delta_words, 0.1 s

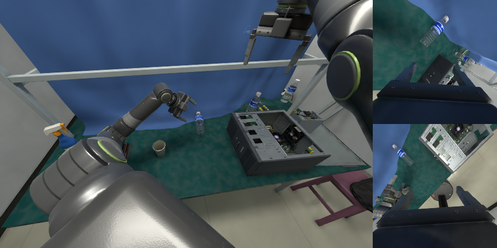R 250 147 406, 0 100 0, 80 0 -60, 110. L 16 439 523, 54 77 34, 50 -62 60, 95. Camera 708, 0 71 70, 100 0 0

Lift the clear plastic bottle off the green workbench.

R near 1 L right 19 down 38 away 25 tipaway 10 cw 4 tipleft 8 close 3
